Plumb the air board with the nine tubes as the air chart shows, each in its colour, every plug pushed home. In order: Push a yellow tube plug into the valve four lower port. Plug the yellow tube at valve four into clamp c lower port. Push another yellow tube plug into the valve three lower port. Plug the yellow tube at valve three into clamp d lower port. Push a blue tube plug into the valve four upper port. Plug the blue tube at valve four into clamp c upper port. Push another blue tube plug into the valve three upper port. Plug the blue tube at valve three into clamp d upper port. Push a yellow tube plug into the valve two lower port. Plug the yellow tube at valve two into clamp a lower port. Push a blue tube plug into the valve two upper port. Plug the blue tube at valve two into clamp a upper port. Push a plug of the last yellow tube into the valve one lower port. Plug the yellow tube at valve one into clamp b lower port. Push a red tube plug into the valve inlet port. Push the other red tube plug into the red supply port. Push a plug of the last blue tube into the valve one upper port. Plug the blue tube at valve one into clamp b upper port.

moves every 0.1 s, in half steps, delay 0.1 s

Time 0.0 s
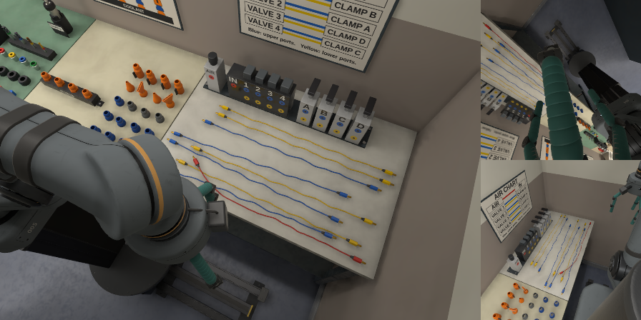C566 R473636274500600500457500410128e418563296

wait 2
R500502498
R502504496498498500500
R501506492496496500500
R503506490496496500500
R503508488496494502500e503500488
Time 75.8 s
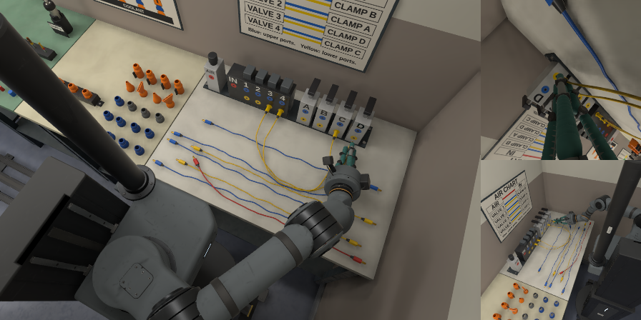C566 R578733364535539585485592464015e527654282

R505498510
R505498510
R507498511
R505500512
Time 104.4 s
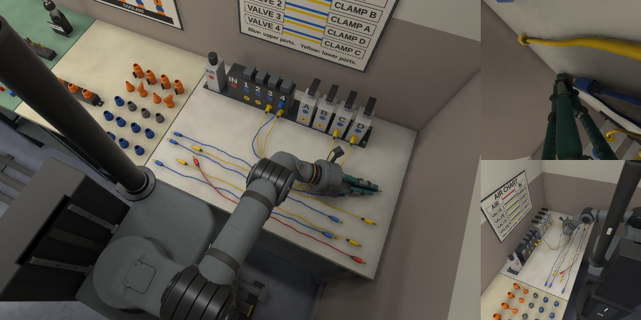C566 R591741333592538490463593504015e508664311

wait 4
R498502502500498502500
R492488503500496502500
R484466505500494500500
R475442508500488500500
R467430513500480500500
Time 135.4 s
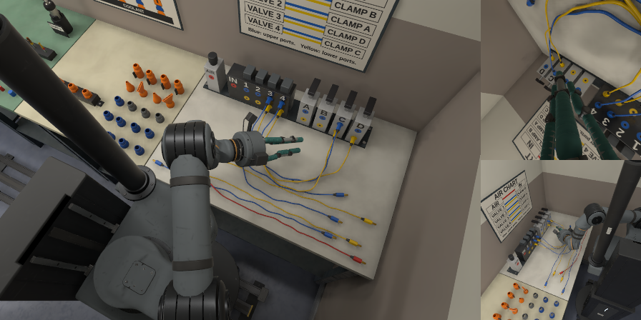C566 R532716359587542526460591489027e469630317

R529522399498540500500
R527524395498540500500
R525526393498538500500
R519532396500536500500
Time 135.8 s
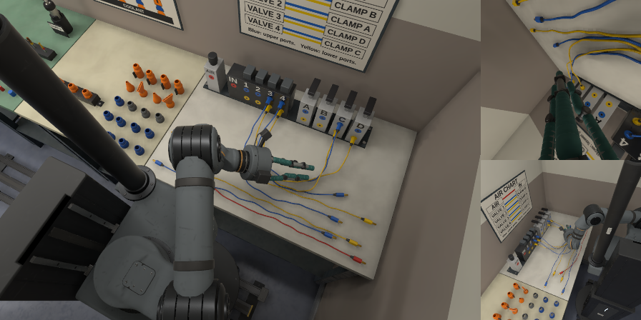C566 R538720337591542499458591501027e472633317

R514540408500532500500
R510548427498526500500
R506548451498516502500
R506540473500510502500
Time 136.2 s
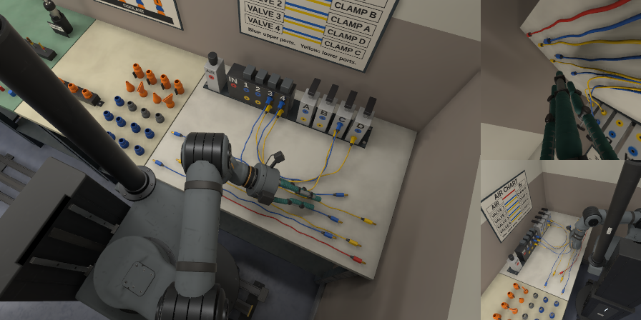C566 R542728318588542478459591510027e476641317

R503522490
hold
R500500500500500500500
hold
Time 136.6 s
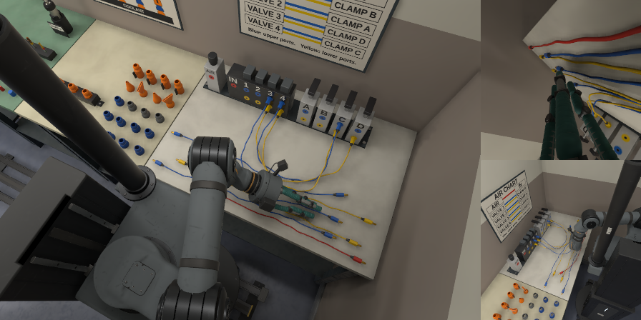C566 R543734314587543475459590512027e478645317

hold
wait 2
R518502494
R539506489
R559512481500502500500
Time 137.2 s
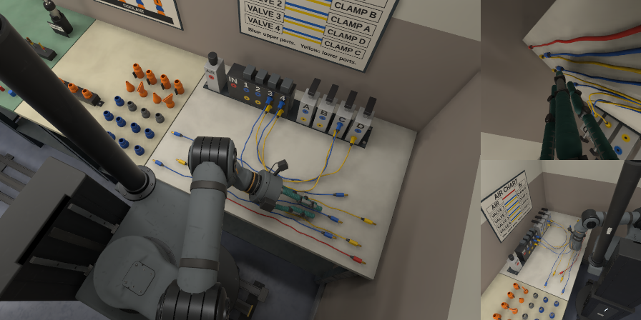C566 R544734314587542474459591512027e479646317

R566516478
R551520482
R529522487
R511516493
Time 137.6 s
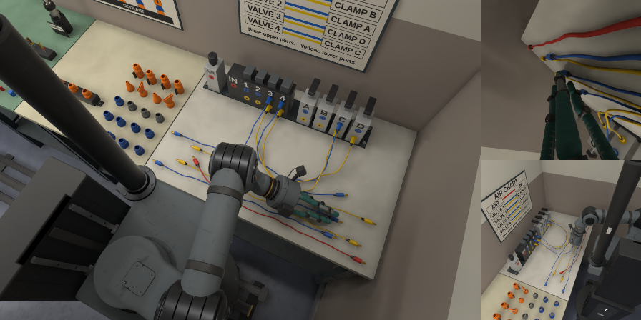C566 R557737310586542473459591512027e489649314

R502510500500498500473
R500510500
R500510500
hold
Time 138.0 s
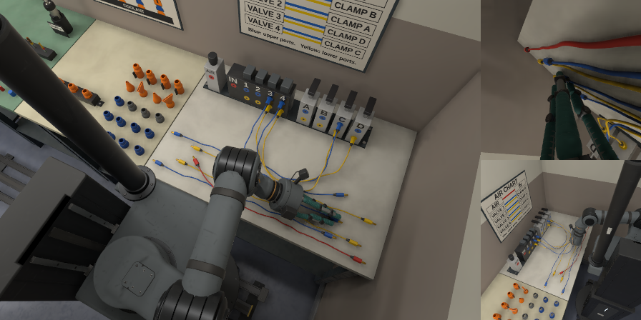C566 R558740310587542474460591512023e490652313

hold
hold
hold
hold
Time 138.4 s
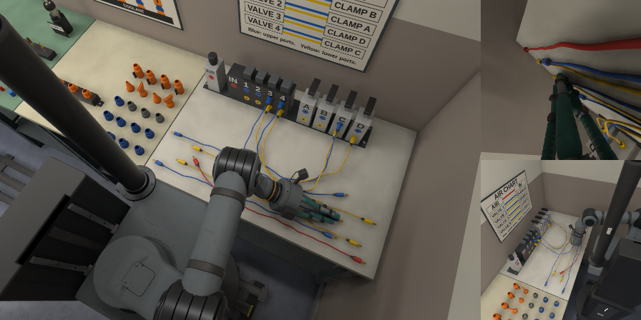C566 R558740310587542474460591512017e490652313

hold
hold
hold
hold
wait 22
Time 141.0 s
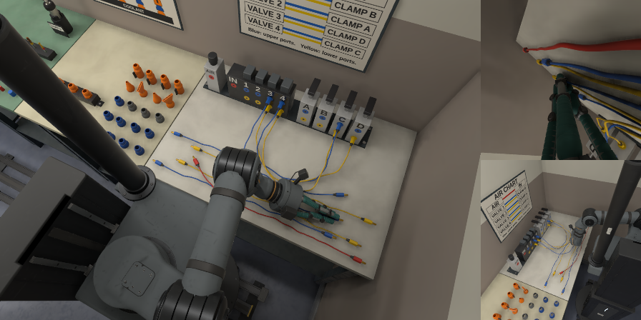C566 R558741310587542474460591512015e490652313

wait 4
R494486503500498502500
R489466511500494500500
R491444535500486500500
R501434552500478500500
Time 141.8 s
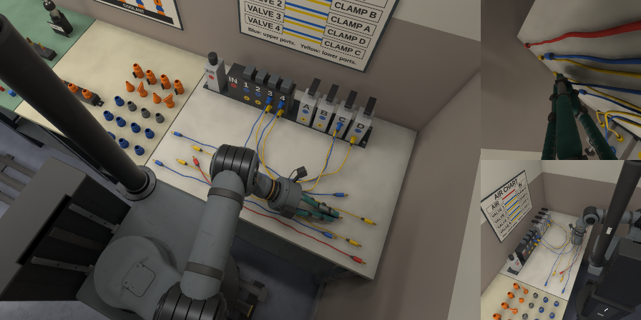C566 R557736312588543478459590511015e489649313

R516440565500472498500
R528452570500466498500
R536458569500462498500
R538460569500460500500
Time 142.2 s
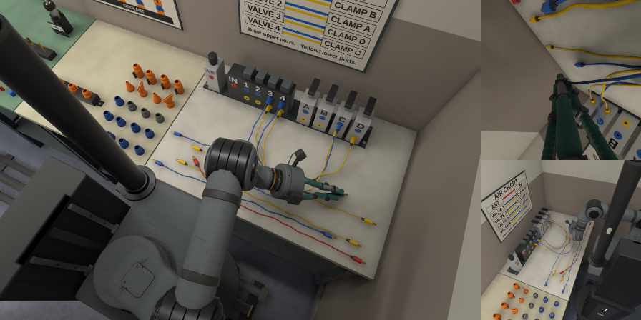C566 R561724326591542498458591501015e488637311

R534466565500462500500
R532468563500460500500
R531472560502460500500
R529476556502460500500
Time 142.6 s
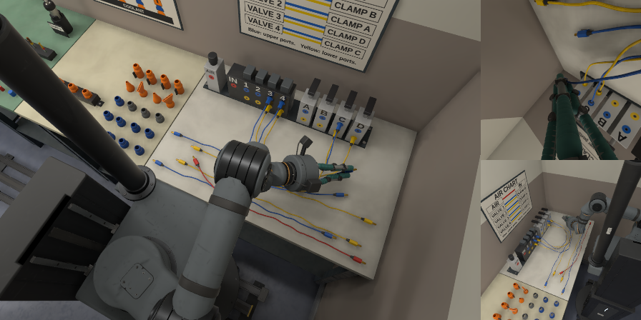C566 R568716340588542523460591489015e494630305

R529480552502460500500
R526486550500460500500
R522492544500460500500
R517496539502460500500
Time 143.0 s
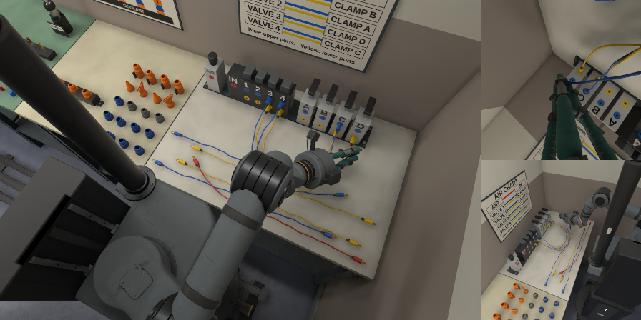C566 R573712352578541547465591478015e502627298

R515500533502460500500
R514504527500460500500
R512508521500460502500
R508512517500462502500
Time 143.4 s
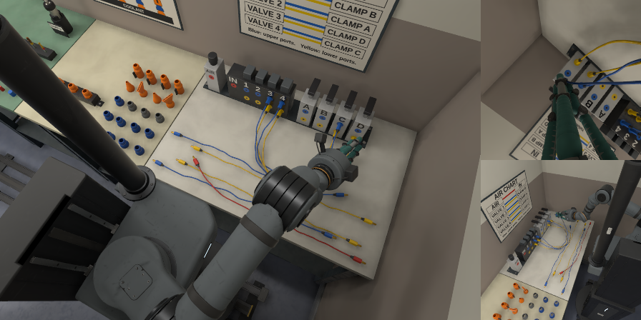C566 R576712359562541567473591469015e512629290

R505522510500464500500
R503532506502468500500
R503538508502478502500
R505534512500488502500
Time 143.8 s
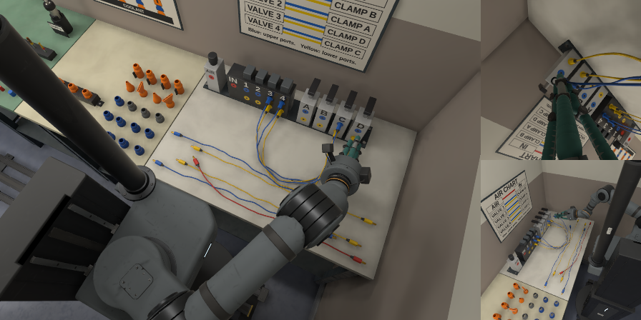C566 R577717361544541580481591464015e522634284

R503520510
R500508504
R500500500500500500500
hold
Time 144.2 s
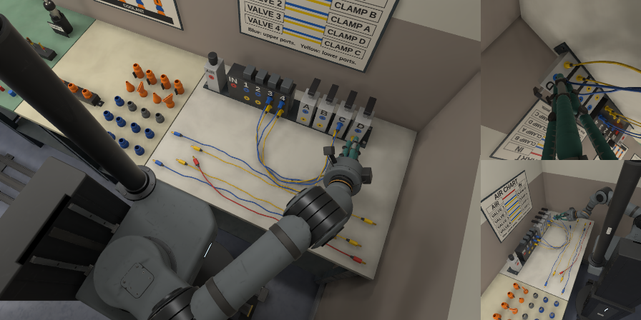C566 R577721363541541582482591463015e526639284

hold
hold
hold
hold
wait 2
